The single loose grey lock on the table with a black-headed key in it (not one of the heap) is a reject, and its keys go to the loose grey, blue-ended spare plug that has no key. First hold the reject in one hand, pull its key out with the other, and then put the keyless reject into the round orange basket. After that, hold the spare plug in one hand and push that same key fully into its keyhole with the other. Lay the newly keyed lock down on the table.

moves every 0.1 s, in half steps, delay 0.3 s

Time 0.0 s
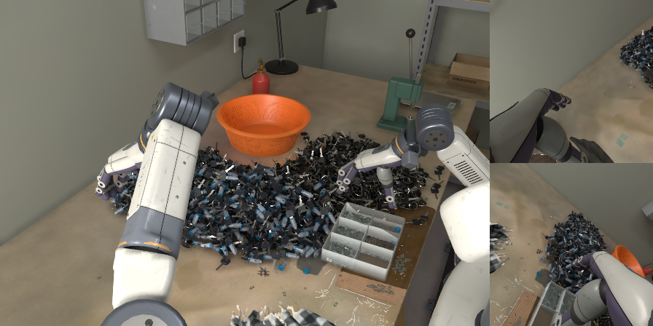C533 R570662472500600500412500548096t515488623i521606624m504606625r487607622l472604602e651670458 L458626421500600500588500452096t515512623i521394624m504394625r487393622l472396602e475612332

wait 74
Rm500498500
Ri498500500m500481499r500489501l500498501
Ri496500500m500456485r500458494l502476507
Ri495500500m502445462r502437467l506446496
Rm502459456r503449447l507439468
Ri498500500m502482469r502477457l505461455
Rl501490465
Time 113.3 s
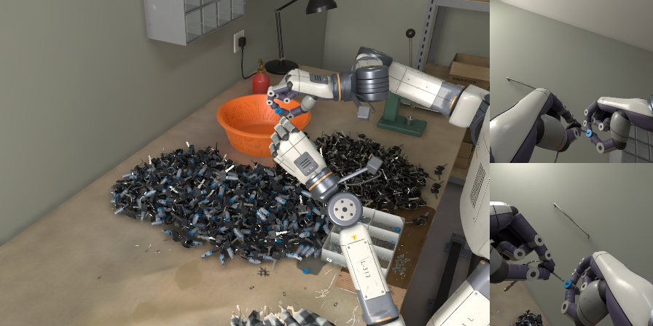C533 R517622497430570515428431489001t518535606i519557607m507545563r490543556l478542551e588625572 L522621480467490594558577529000t516462624i517448625m506455563r490457556l478458550e579702389

hold
Rt500506498i501493497
hold
hold
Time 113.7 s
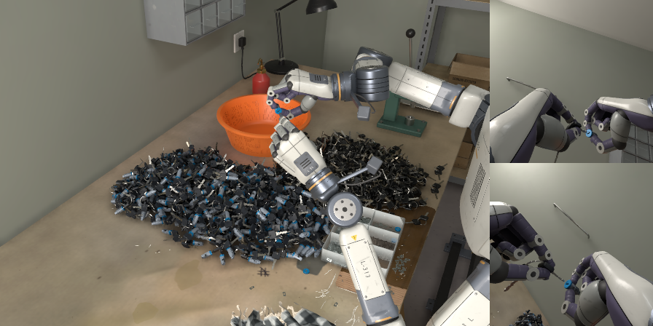C533 R517622497430570515428431489001t518535606i519557607m507545563r490543556l478542551e588625572 L522621480467490594558577529000t516462624i517448625m506455563r490457556l478458550e579702389

hold
hold
hold
hold
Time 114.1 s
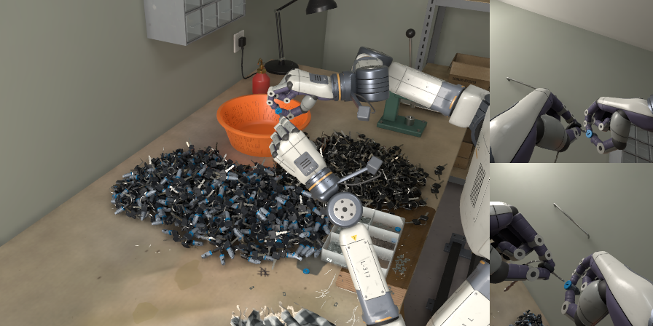C533 R517622497430570515428431489002t518534607i519556607m507545563r490543556l478542551e588625572 L522621480467490594558577529000t516462624i517448625m506455563r490457556l478458550e579702389

hold
hold
hold
hold
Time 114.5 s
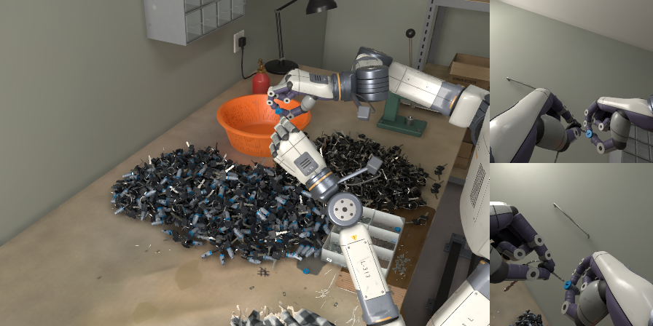C533 R517622497430570515428431489002t518534607i519556607m507545563r490543556l478542551e588625572 L522621480467490594558577529000t516462624i517448625m506455563r490457556l478458550e579702389

hold
hold
hold
hold
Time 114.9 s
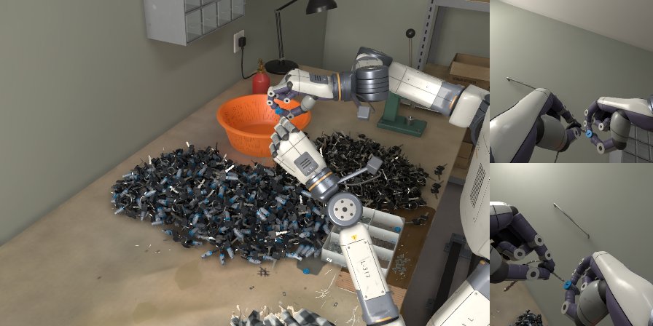C533 R517622497430570515428431489002t518534607i519556607m507545563r490543556l478542551e588625572 L522621480467490594558577529000t516462624i517448625m506455563r490457556l478458550e579702389

hold
hold
hold
hold
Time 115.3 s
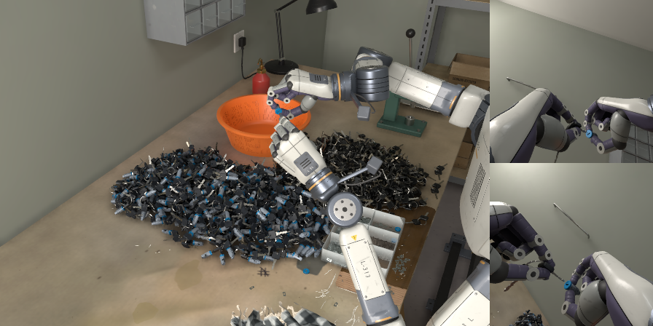C533 R517622497430570515428431489002t518534607i519556607m507545563r490543556l478542551e588625572 L522621480467490594558577529000t516462624i517448625m506455563r490457556l478458550e579702389

Rt501508497i501494497
hold
hold
hold
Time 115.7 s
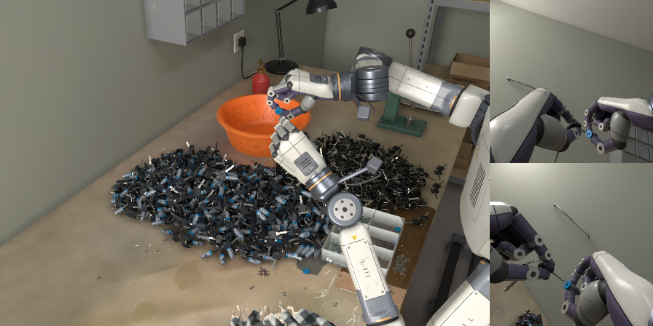C533 R517622497430570515428431489002t518534607i519556607m507545563r490543556l478542551e588625572 L522621480467490594558577529000t516462624i517448625m506455563r490457556l478458550e579702389

hold
hold
hold
hold
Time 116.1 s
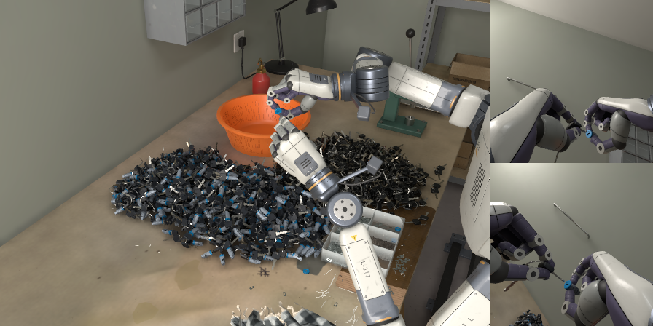C533 R517622497430570515428431489001t518534607i519557608m507545563r490543556l478542551e588625572 L522621480467490594558577529000t516462624i517448625m506455563r490457556l478458550e579702389

hold
hold
L501500504
L502500508
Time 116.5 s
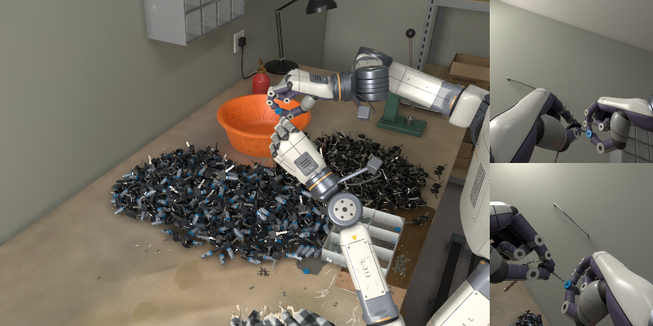C533 R517622497430570515428431489001t518534607i519557608m507545563r490543556l478542551e588625572 L522621480467490594558577529000t516462624i517448625m506455563r490457556l478458550e579702389

L500500508
L499500506500502500500
L499500506
L500500508
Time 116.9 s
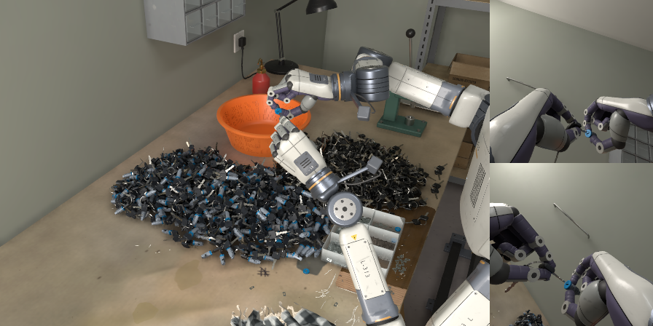C533 R517622497430570515428431489001t518534607i519557608m507545563r490543556l478542551e588625572 L522621481467490594558577529000t516462624i517448625m506455563r490457556l478458550e579702390

L499498506
L499498504
hold
L498498500
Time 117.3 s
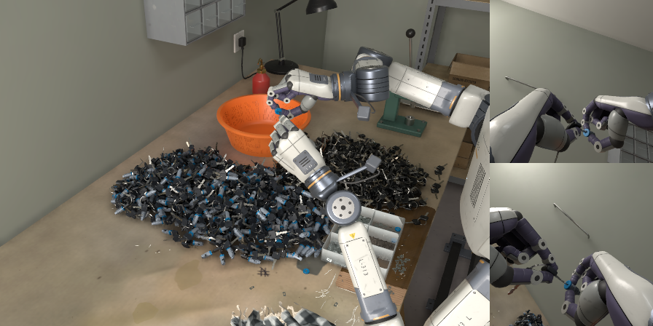C533 R517622497430570515428431489001t518534607i519557608m507545563r490543556l478542551e588625572 L522621482468490594558577528000t516462624i517448625m506455563r490457556l478458550e579702391

hold
L498498500
L498498500
hold
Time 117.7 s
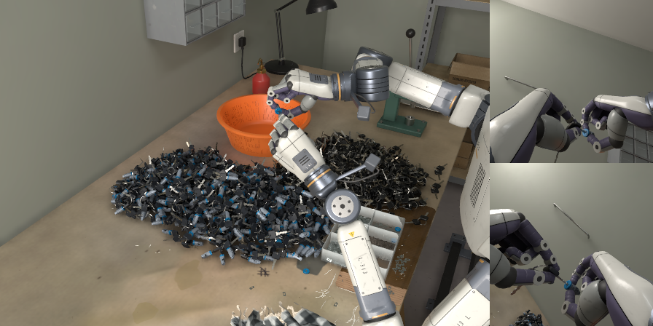C533 R517622497430570515428431489001t518534607i519557608m507545563r490543556l478542551e588625572 L522621483468490594558577528000t516462624i517448625m506455563r490457556l478458550e578702392

L500500502
L501502504
L501502506
L501500506
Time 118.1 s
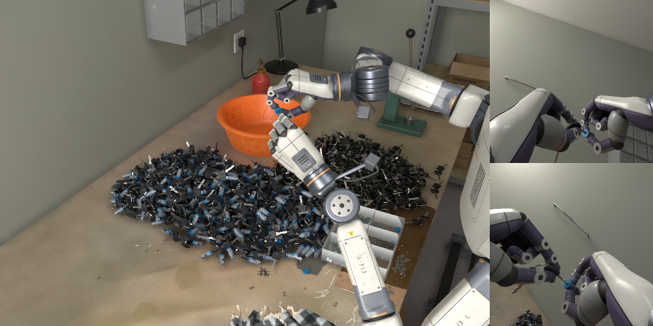C533 R517622497430570515428431489001t518534607i519557608m507545563r490543556l478542551e588625572 L521620483468490594558577528000t516462624i517448625m506455563r490457556l478458550e578702391

L501500504
L500500502
hold
hold
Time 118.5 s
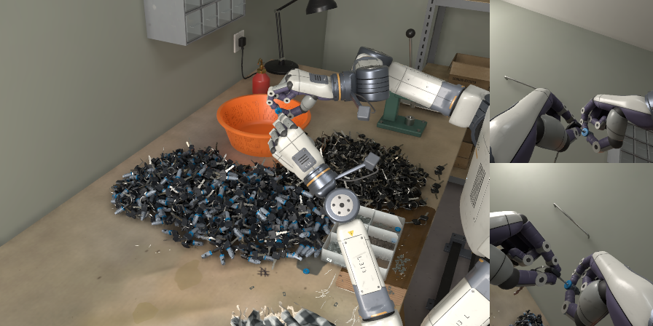C533 R517622497430570515428431489001t518534607i519557608m507545563r490543556l478542551e588625572 L522621484468490594558577528000t516462624i517448625m506455563r490457556l478458550e578702392

L499500504
L498500509
L496498511
L498498511
